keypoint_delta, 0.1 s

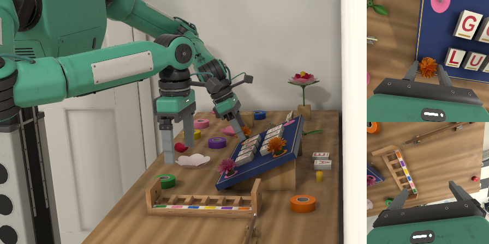R -37 381 1242, -1 100 -1, -34 -1 -94, 110. L 142 512 1783, 40 91 -10, -24 0 -97, 50. Base. Camera 578, -2 25 97, 100 8 0

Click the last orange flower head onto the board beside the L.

R500500500 L501504500500500504498500496 B500500500
